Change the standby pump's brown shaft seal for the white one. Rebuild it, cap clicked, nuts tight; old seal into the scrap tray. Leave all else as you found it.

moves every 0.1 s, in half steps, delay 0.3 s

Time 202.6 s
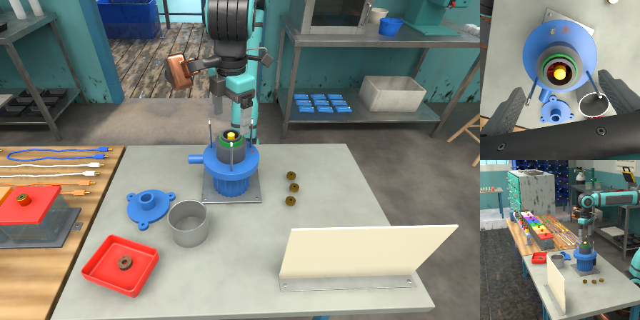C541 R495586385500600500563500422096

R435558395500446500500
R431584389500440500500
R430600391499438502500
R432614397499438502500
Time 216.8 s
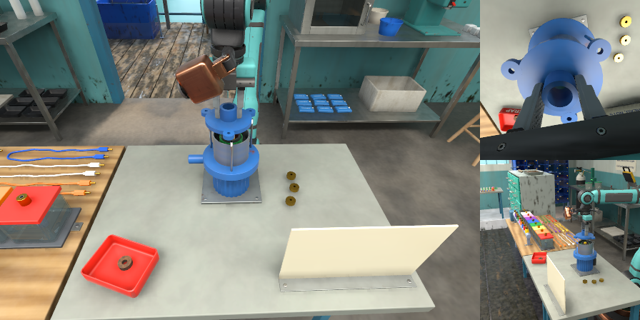C541 R495584385500600499600500504040

hold
hold
hold
R499498502
R499504502
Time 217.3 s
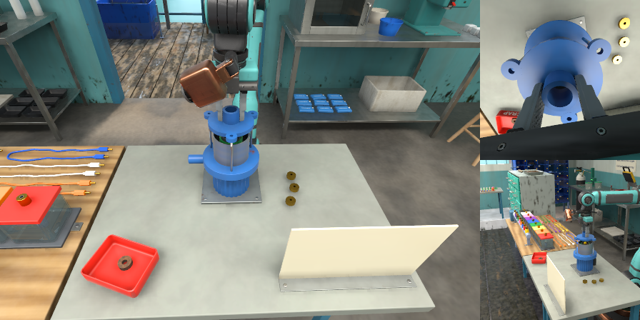C541 R496585385500600500600500504040

R499508502
R501510503
R501512503
R501512503
R499512502
R499512502
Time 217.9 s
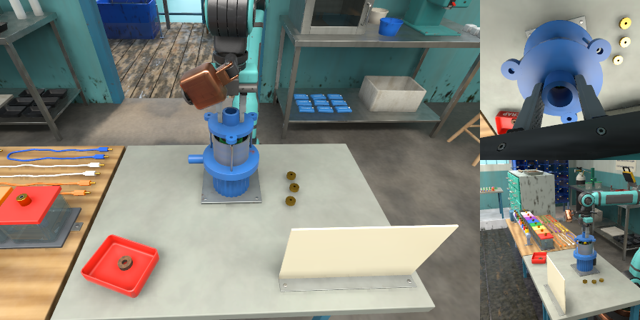C541 R496587385500600499600500504040

R499510502
R499512502
R500512500
R500512500
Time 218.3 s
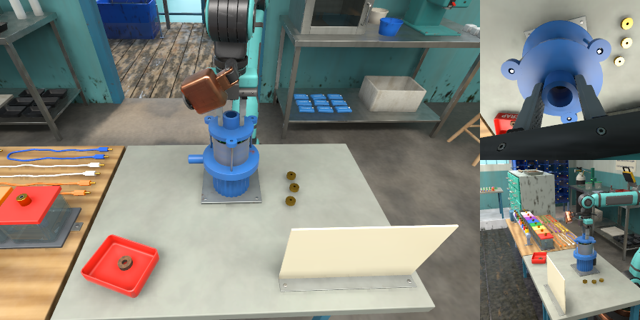C541 R496589385500600500600500504040

R501508503
R501504503
hold
hold
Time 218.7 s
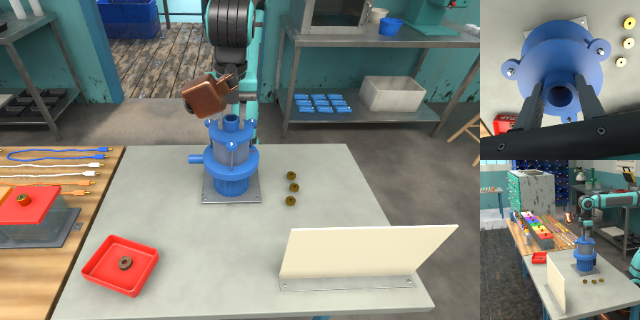C541 R496592385500600499600500504040

R499500502500500500514
hold
hold
R499496502
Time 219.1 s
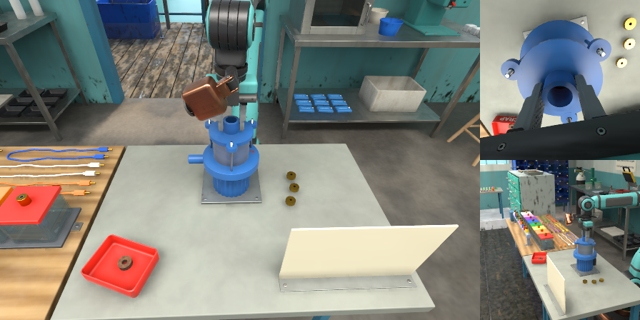C541 R496593385500600500600500504040

R499480502
R501460503
R502434501
R506418502
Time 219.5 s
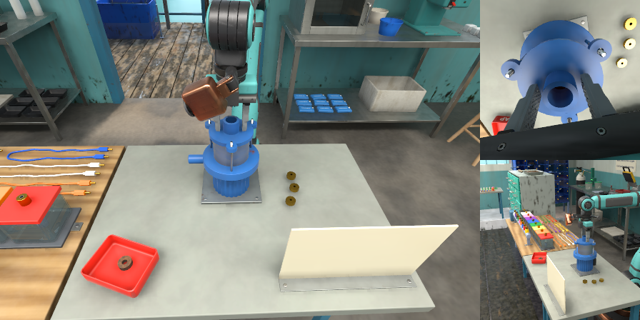C541 R496593385500600500600500504054

R522416505
R544428509500500500485
R576456516
R604488521
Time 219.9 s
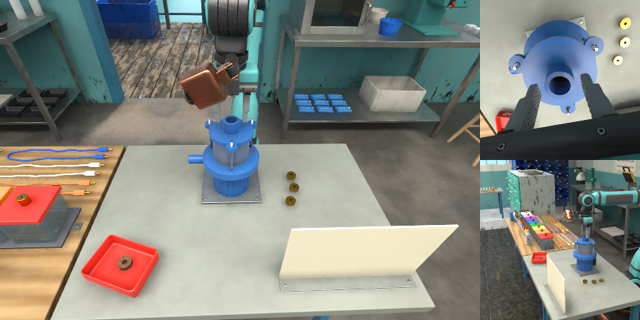C541 R496585385500600500600500504054

R624528525
R632562526
R628594526
R619614525
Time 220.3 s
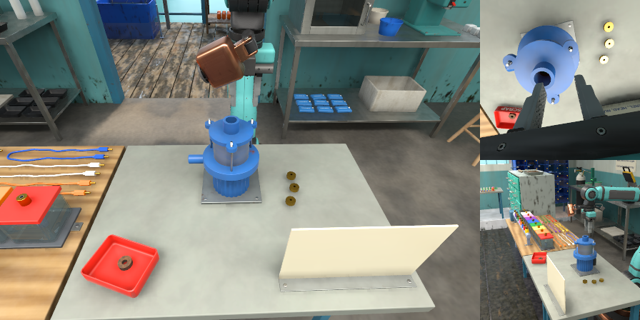C541 R505576387500600500600500504039

R604632521
R589644519
R572654514
R556658512
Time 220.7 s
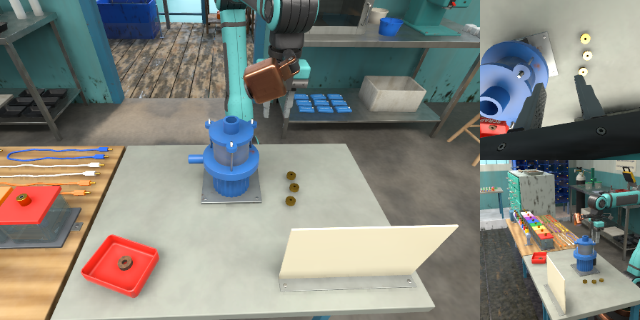C541 R525588390499600500600501504039

R539654510
R525642508
R515614506
R508584506
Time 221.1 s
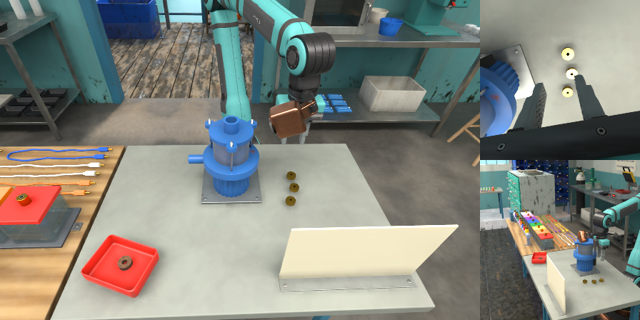C541 R537608392499600500600501504039

R505548504
R501522503
hold
hold
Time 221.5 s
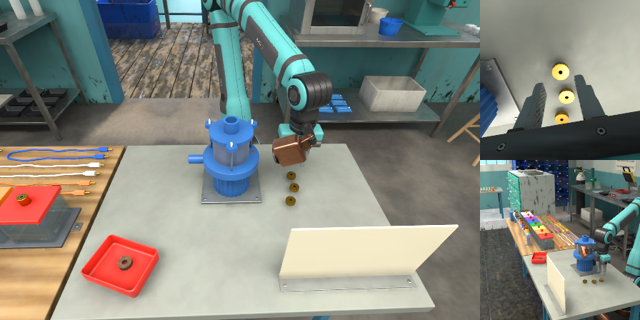C541 R541631393500600500600500504039

hold
R499510502
R499520502
R499534502
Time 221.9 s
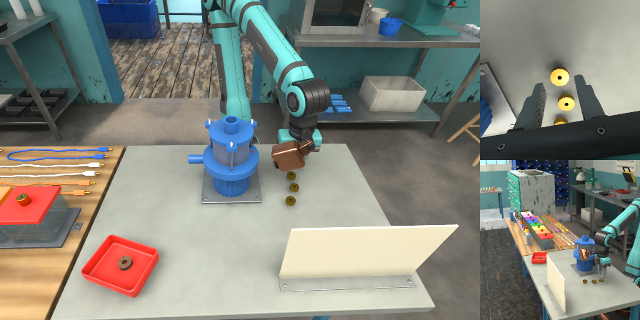C541 R542634393500600500600500504039

R499538502
R501538503
R501532503
R501522503
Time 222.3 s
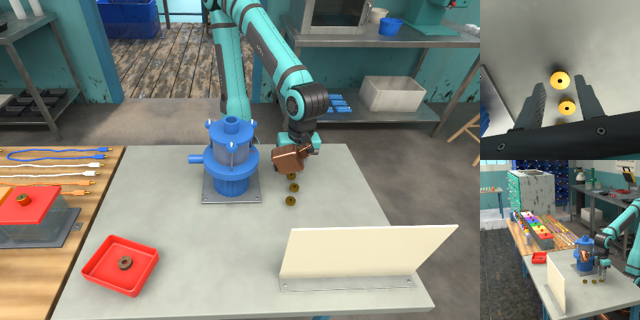C541 R541638393500600500600500504039

R499512502
hold
hold
hold
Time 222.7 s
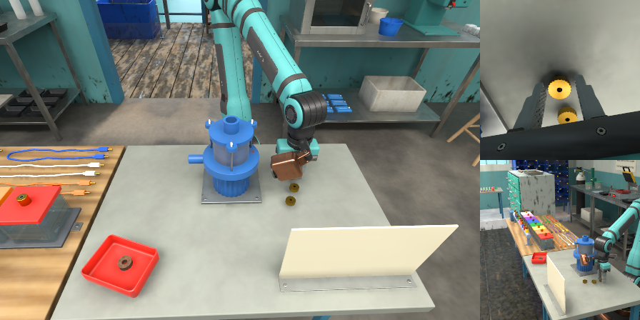C541 R542643393500600500600500504039

R499498502500500500476
hold
hold
hold
R499494502
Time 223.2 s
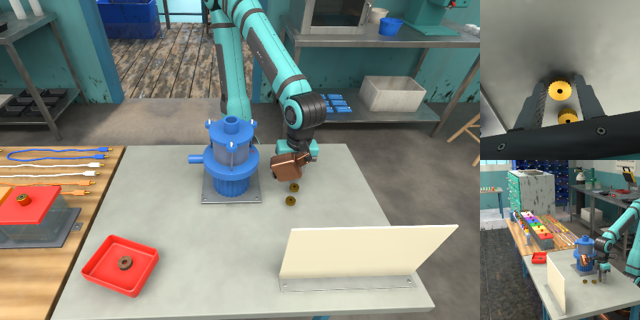C541 R541643393500600500600500504030

R499480502500494500500
R499460502500486500500
R497428501500462500500
R493398501500438500500
R487372501500416500500
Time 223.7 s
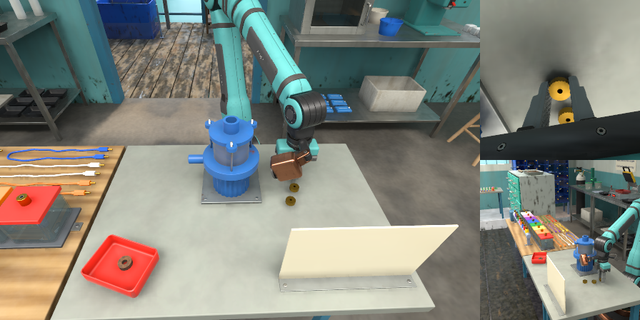C541 R541642393500600500600500505024

R480358501500404500500
R470352500500398500500
R459352500500396500500
R445358501500394500500
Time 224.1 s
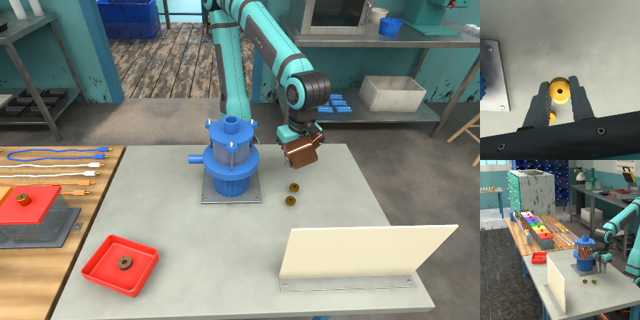C541 R540627393500600500593500538024

R433364501500394500500
R418374501500392500500
R403384499502394501500
R388400499501394503500
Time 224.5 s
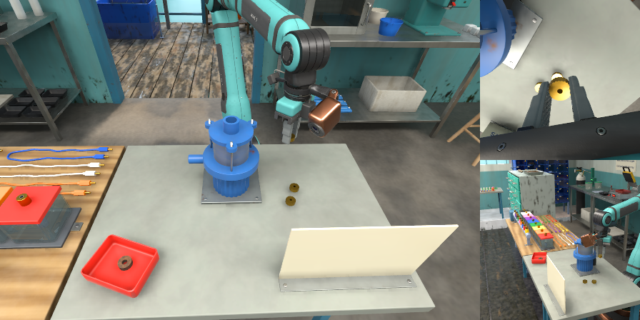C541 R534604393500600500557500582024

R380416498501396503500
R371438499499398502500
R366454499499402502500
R362476500501402503500
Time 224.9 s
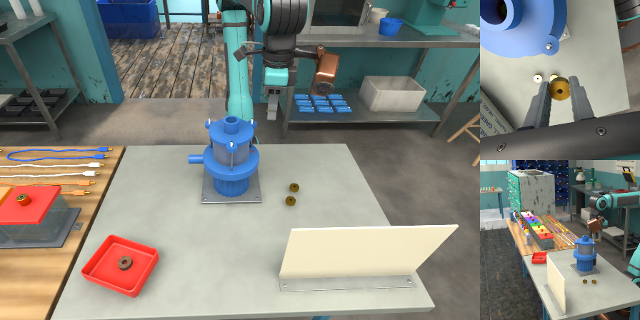C541 R519586393501600500503500600024

R360496499501402503500
R375518499501410503500
R399536498501424503500
R434546499501442503500
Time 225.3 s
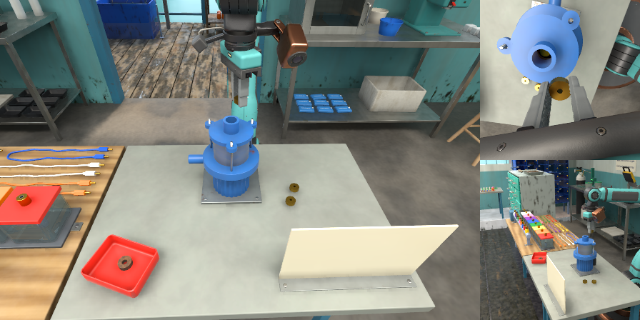C541 R498579393501600500450501587024

R463552500501458503500
R485540500499474502500
R495526502499486502500
R499510502
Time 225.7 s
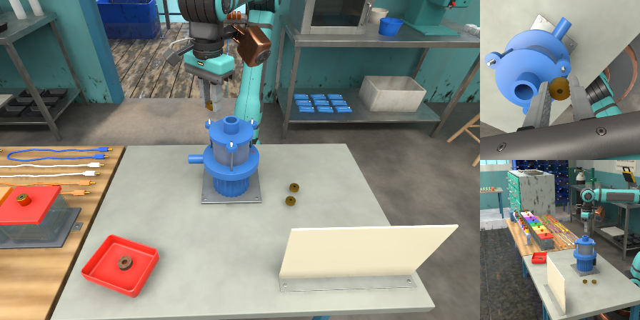C541 R483584392501600500420501560024

hold
hold
hold
R499502502
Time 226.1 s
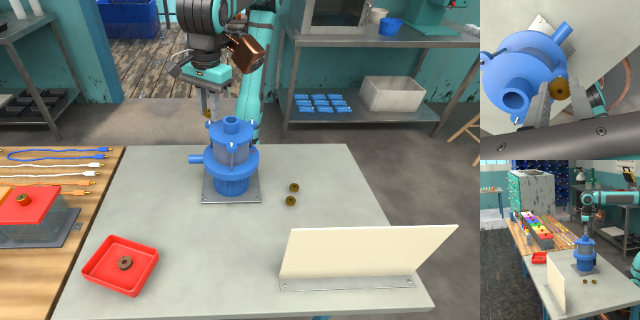C541 R482588392500600500415500553024

R499504502
R499508502
R500510500
R500512500
R500512500
R499510502
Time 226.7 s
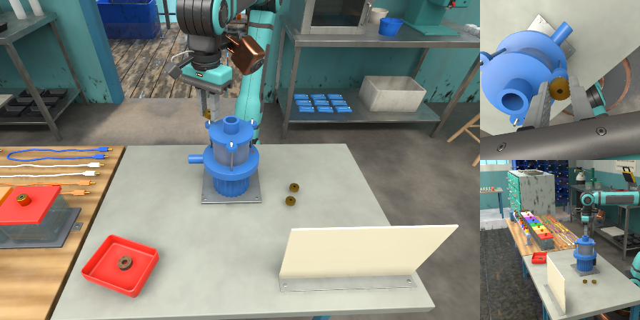C541 R482589392500600500415500553024

R499510502
hold
R499504502
hold
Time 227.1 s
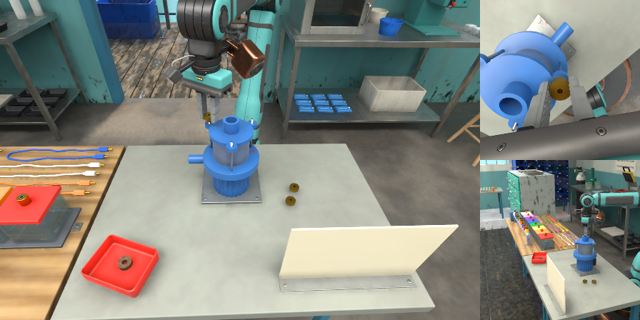C541 R482591392500600500415500553024

hold
R499500502500546500500
R499500502500592500500
R499500502500632500500
R499500502500646500500
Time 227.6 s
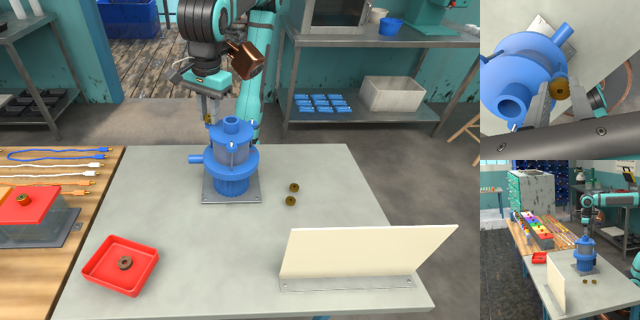C541 R482592392500600500415500553024

R499500502500650500500
R499500502500650500500
R499500502500652500500
R499500502500652500500
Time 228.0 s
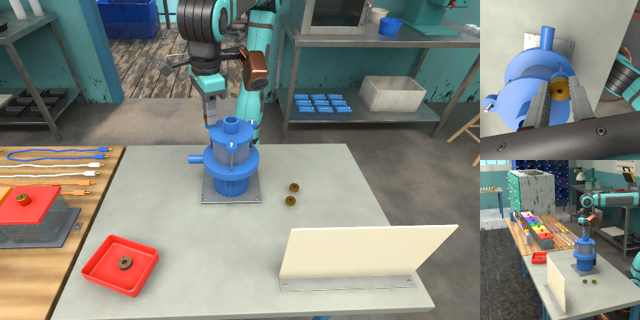C541 R482592392500600500466500594024

R499500502500652500500
R499500502500652500500
R499500502500652500500
R499500502500652500500
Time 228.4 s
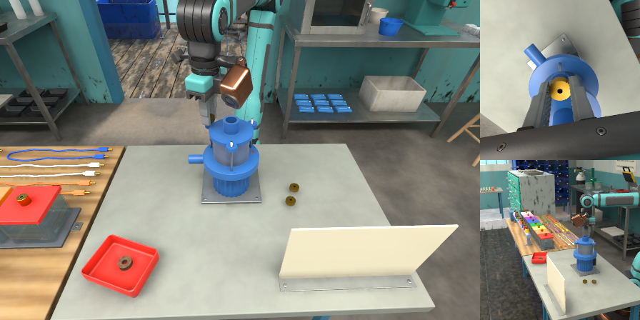C541 R482592392500600500547500588024

R499500502500652500500
R499500502500652500500
R499500502500652500500
R499500502500652500500
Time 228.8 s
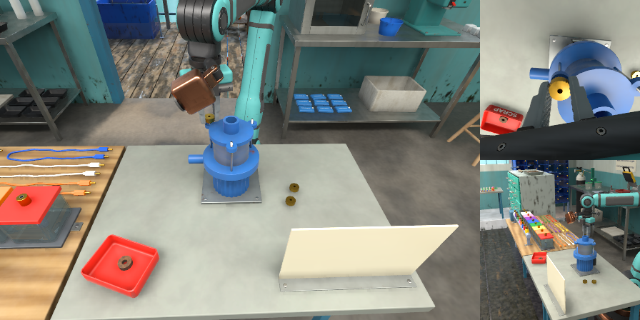C541 R482592392500600500597500525024

R499500502500652500500
R499500502500652500500
R499500502500652500500
R499500502500652500500
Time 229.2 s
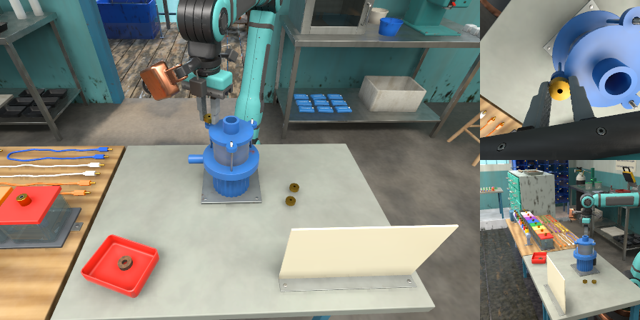C541 R482592392500600500584500445024

R499500502500654500500
R499500502500654500500
R499500502500652500500
R499500502500652500500
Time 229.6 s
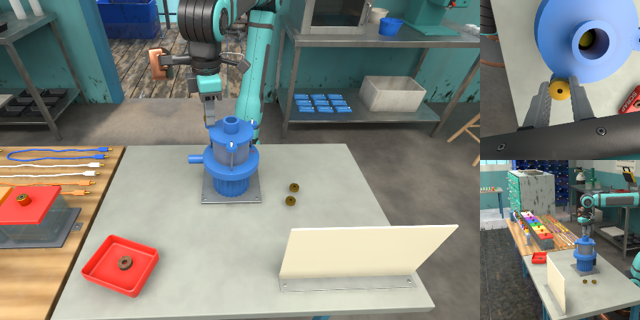C541 R482592392500600500516500401024

R499500502500652500500
R499500502500652500500
R499500502500652500500
R499500502500644500500
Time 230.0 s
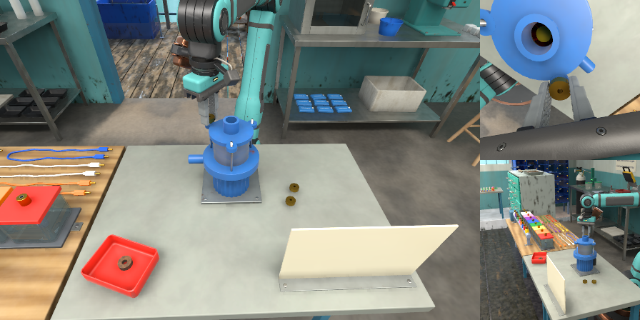C541 R482592392500600500437500422024

R499500502500606500500
R499500502500554500511
R499500502500482500500
R499500502500422500500
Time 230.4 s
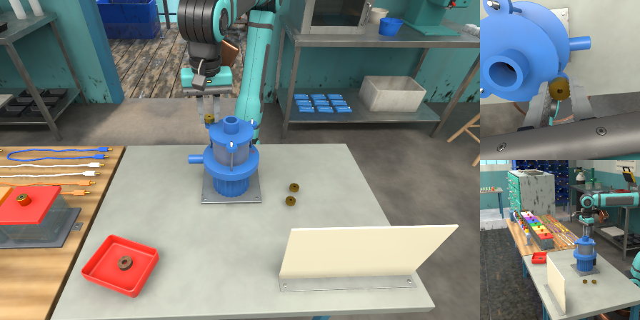C541 R482592392500600500400500492024

R499498502500382500500
R499498502500364500500
R500498500500358500500
R500498500500356500500
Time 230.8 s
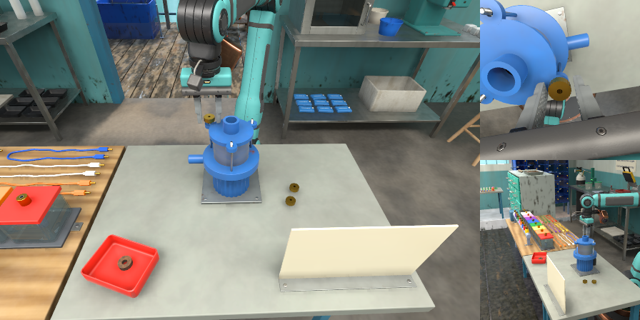C541 R482592392500600500401500484035

R500498500500356500500
R499498502500356500500
R501498503500356500500
R501498503500356500500
